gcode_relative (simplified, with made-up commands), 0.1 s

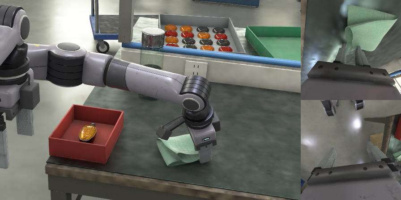R 339 37 978, 0 0 -100, 0 100 0, 94. L 649 406 782, 14 37 -92, -42 86 28, 30. Camera 668 -635 1441, -13 88 -45, 98 18 6

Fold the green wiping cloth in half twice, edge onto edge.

T2 G91 G1 X0.5 Y-0.5 Z1.1
